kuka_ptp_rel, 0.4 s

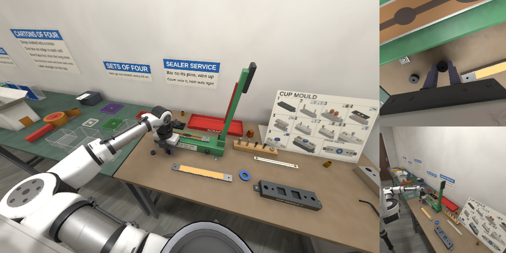R joints -93 93 87 116 -96 -90 -20, 604 241 828, 1 -3 -100, -6 -100 3, 24. Torso joints 540. Base. Camera 251 25 1340, 73 22 -65, 29 -96 0

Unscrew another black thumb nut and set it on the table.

PTP_REL {A1 -0.25, A2 -1.03, A3 1.33, A4 0.27, A5 1.64, A6 0.83, A7 0.09}
GRIP(0.3)
